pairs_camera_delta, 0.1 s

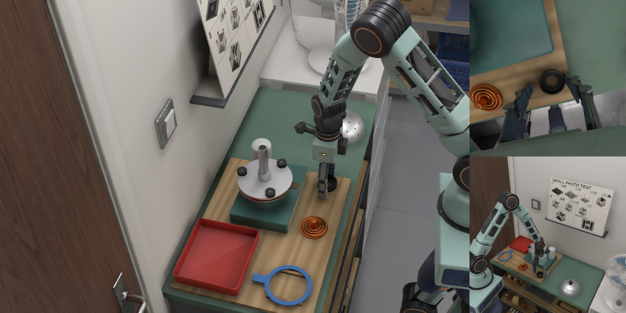R 254 70 1763, 8 71 70, 33 -68 65, 74. Base. Camera 2188, -8 -71 -70

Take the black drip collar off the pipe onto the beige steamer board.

position x=+0 y=+0 z=+0
